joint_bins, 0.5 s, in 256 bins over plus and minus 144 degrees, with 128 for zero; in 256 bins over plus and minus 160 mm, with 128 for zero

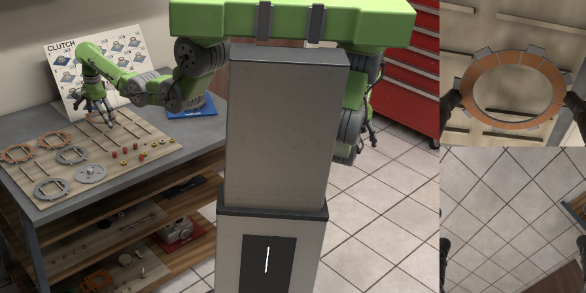R joints 20 -40 65 92 108 162 -3, 349 -296 86, 0 0 -100, 0 100 0, 126, tips 18 -74 147, 18 74 147, -18 74 147, -18 -74 147. L joints 50 29 32 39 137 124 -39, 441 619 60, 0 0 -100, 58 81 0, 126, tips 18 98 131, 18 -104 128, -18 -59 147, -18 60 147. Torso joints 727. Base. Camera -1082 102 976, 83 3 -55, 6 -100 3

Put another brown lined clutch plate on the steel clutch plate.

128 129 126 129 128 128 128 255 128 128 128 128 128 128 128 128 128 128 128 128 122 130 126 129 127 129 165 255 128 128 128 128 128 128 128 129 128 128 126 127 131 128 128 128
